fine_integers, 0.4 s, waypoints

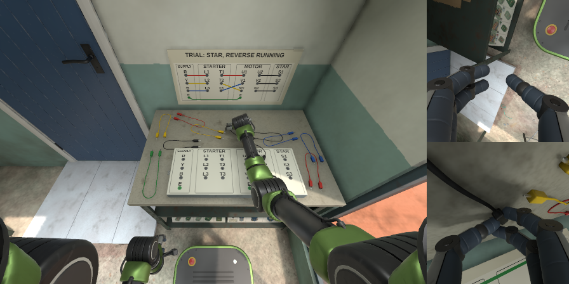R 788 -99 798, 54 42 -73, -30 91 30, 0, tips 0 -6 141, 12 14 146, -12 -3 142. L 192 222 697, 43 7 -90, -89 -16 -44, 22, tips 0 20 146, 12 -19 146, -12 -19 147. Base. Head 0 53. Camera 106 0 1551, 60 0 -80, 0 -100 0
78788,-9945,79812,-2487,24434,5182,0,0,-605,14147,1151,1387,14646,-1151,-286,14151,19182,22203,69665,-21245,17813,-4215,2171,0,1964,14571,1151,-1919,14632,-1151,-1915,14656,0,0,0,-3,9205

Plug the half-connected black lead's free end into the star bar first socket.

78547,-10056,80124,-1482,24339,5759,0,0,1654,12784,1151,-1527,13140,-1151,-1618,13369,19178,22202,69662,-21234,17805,-4228,2190,0,1934,14492,1152,-1923,14609,-1152,-1892,14648,-1,-2,-1,-5,9206
